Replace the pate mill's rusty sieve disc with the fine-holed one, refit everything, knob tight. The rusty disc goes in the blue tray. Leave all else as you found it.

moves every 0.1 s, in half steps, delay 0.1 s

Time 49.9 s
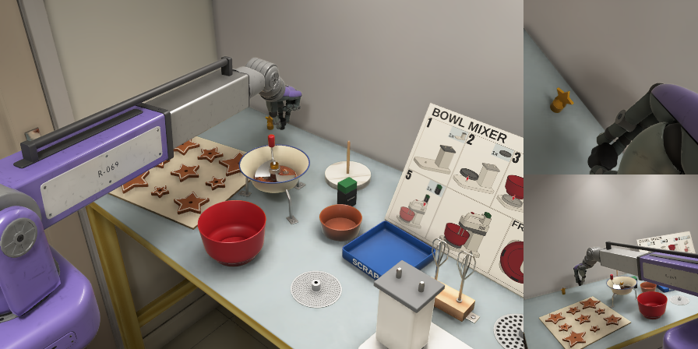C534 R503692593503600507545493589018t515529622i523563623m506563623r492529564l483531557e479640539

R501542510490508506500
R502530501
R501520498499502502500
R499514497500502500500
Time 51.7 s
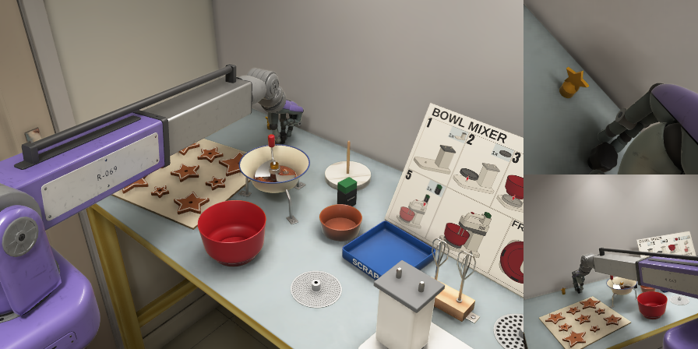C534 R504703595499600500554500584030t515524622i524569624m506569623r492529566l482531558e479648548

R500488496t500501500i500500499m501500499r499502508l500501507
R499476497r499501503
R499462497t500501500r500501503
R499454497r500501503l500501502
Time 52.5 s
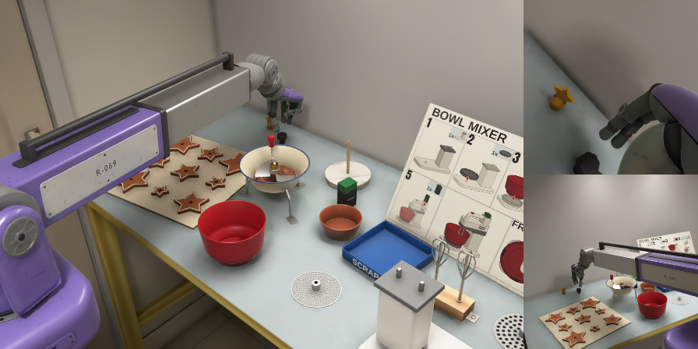C534 R504693595499600500555501584033t515523622i524571623m507572622r491532578l482533569e479640548

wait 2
Rt500497501i500505501m499496499
Rt499487502i497516500m499486493
Rt500475501i496525497m499475481
Rt500472499i495526495m500472471
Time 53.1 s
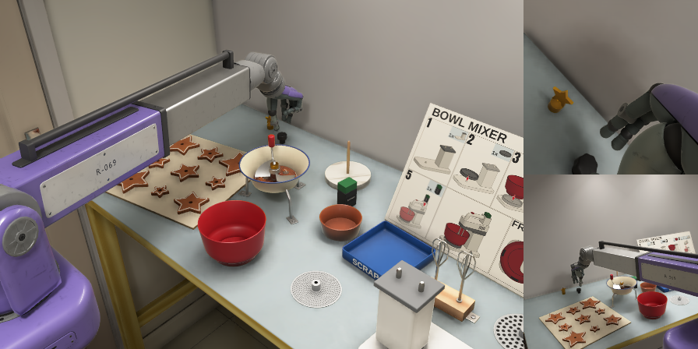C534 R504693595499600500555501584037t515519623i523577624m506566621r491532578l481533570e479640548

Rt500479498i494517496m502480474
Rt500489498
Rm500496493
Rm500499496
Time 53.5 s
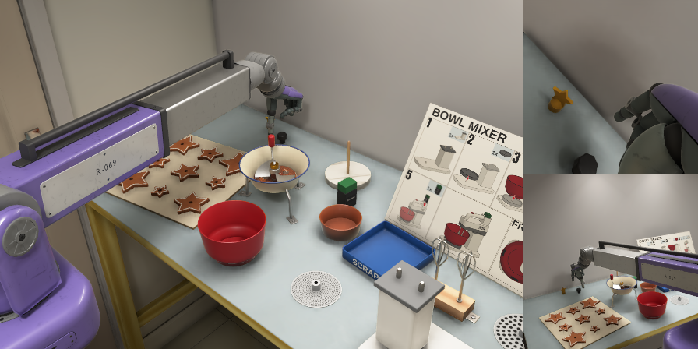C534 R504693595499600500555501584064t515492622i516603619m506538590r491532578l481533570e479640548

R499494497501502498500t500501500i500499500m500499498
R500482496503504499500t500505500i500496501
R498466492505506498500t500508500i500493502
R496446479513510493500t500510500i500491503
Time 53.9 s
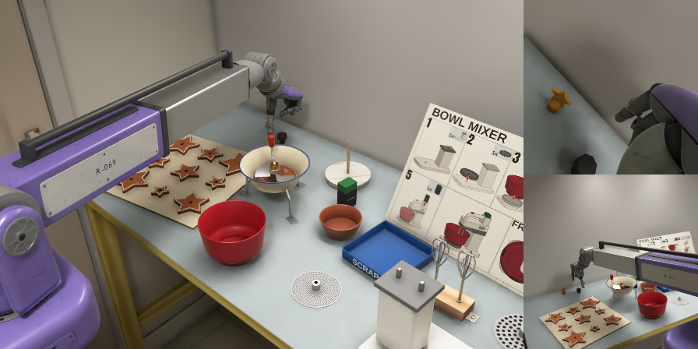C534 R504691595500600501556499583060t515494622i516600619m506536587r491532578l481533570e478638547

R488430464520516488500t500510499i499491501
R474424435531526485500t500511493i499490494
R460432411541536484500t500511487i500489488
R450446392545544486500t501509487i502489485
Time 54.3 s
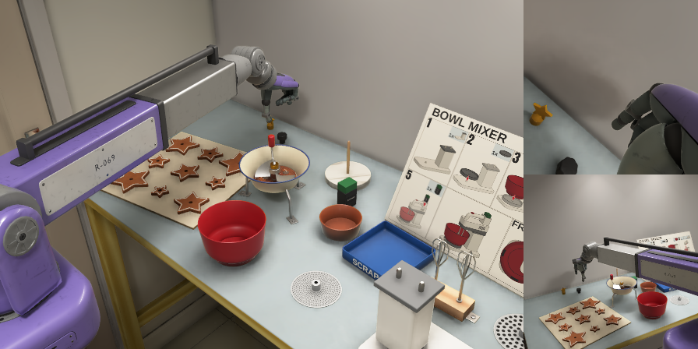C534 R501679589507599513564485575042t515505620i515590620m506536587r491532578l481533570e470632537

R448460384541548493500t501509490i502490489
R460474379528550504500t501509494i501490495
R475482376514552512500t501510496i501491498
R499488374495552520500t500503499i500499499
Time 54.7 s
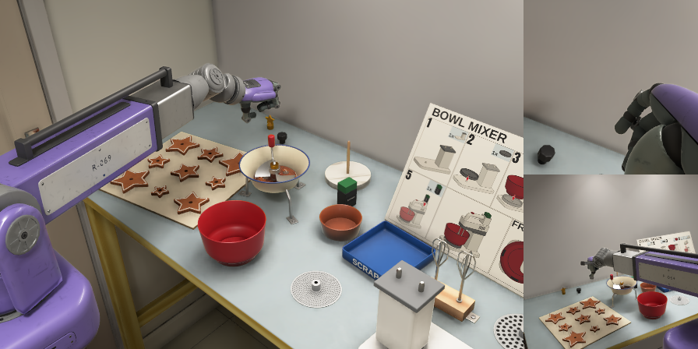C534 R492670567520592535583465544023t516518606i517576606m506536587r491532578l481533570e449633512

R519496376480552528500t501506498i501495498m500499497r500499498l501499499
R533506383471548532500t500501499i500498500m500501500r500499500l501500501
R537516392465542533500t500500499i500499500
R529530411468532528500t500504499i500495499m500500499r500500498l501500499
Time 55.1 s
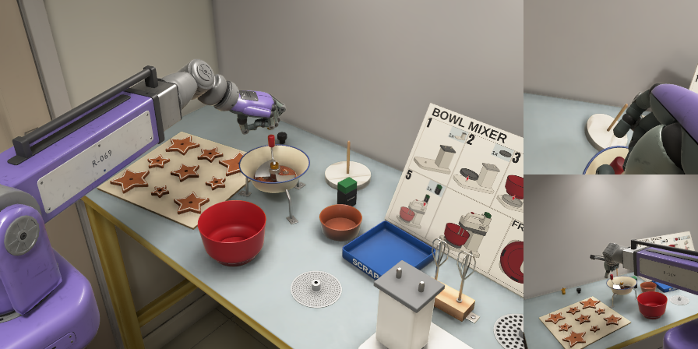C534 R495670539512598517598486511013t517525604i517570605m506536586r491531578l482532570e451625502

R519540433474522522500t500500501i500499500m500500501r500501500l500500501
R510540457482514513500t500501500i500499500l500500501
R505532480490508506500i500502501r500500501
R502520492496504503500i500501501
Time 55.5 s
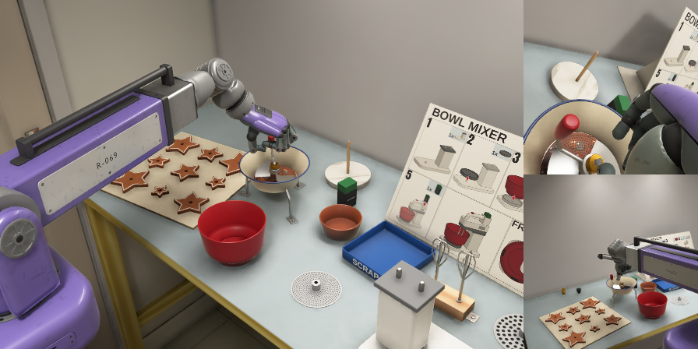C534 R498677528501600502600499499012t517525604i517569605m506536586r492532578l482532570e456626502

R502512497
R501506498
hold
hold
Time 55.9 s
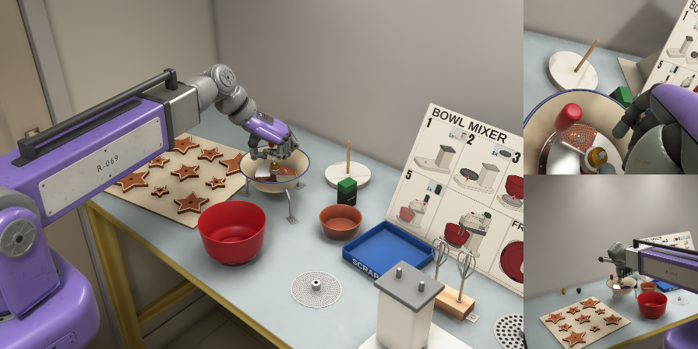C534 R498680527500600501600500497012t517526604i518570605m506536587r492531579l482532571e456629502

hold
R500508496
R500516496
R501520498
R501520498
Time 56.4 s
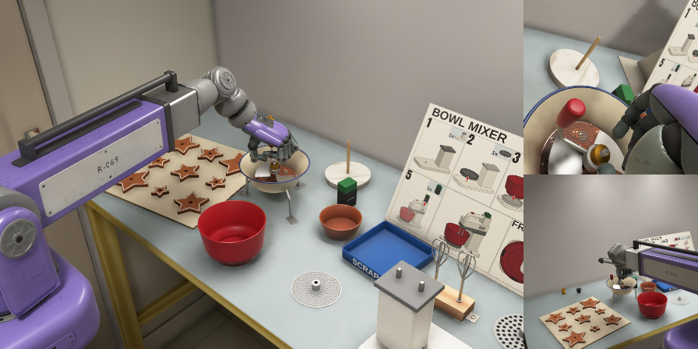C534 R498682527500600500600500497012t517526604i518570605m506536587r492531579l482532571e456630502

R499516497
R499510497
hold
hold
